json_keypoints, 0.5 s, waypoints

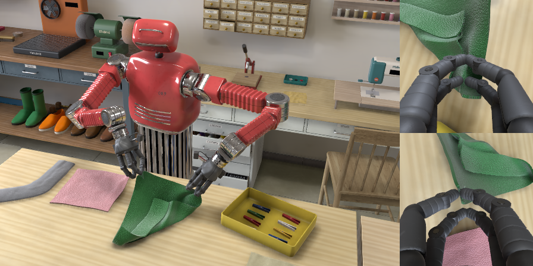R 530 221 121, 19 54 -82, 96 5 26, 0, tips 17 -18 145, 18 -1 144, -18 4 147, -18 -5 148. L 474 440 98, 29 -51 -81, -91 -40 -7, 0, tips 18 4 146, 18 -5 147, -18 -12 144, -18 5 143. Camera 1613 1100 1074, -76 -43 -49, -50 87 2
{"right": {"points": [507.4, 155.9, 219.0, 520.6, 220.4, 118.2, 540.0, 221.5, 123.4], "thumb": [16.8, -17.5, 144.9], "index": [18.4, -1.4, 144.2], "middle": [-18.4, 4.4, 147.4], "ring": [-18.4, -4.6, 147.6]}, "left": {"points": [439.1, 501.3, 194.5, 465.0, 435.7, 96.8, 483.2, 443.8, 98.3], "thumb": [18.5, 3.7, 146.2], "index": [18.4, -5.4, 147.4], "middle": [-18.4, -11.8, 144.0], "ring": [-18.4, 5.4, 142.8]}}

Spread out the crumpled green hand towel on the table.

{"right": {"points": [497.6, 155.9, 242.6, 510.1, 220.5, 141.8, 529.5, 221.3, 146.7], "thumb": [18.0, 7.9, 132.2], "index": [18.4, -34.5, 118.3], "middle": [-18.4, -36.0, 115.9], "ring": [-18.4, 36.0, 116.0]}, "left": {"points": [436.8, 506.3, 220.7, 458.8, 440.5, 122.2, 477.6, 447.2, 124.0], "thumb": [18.5, -23.9, 127.1], "index": [18.4, 36.1, 115.7], "middle": [-18.4, 20.4, 124.3], "ring": [-18.4, -24.7, 123.3]}}
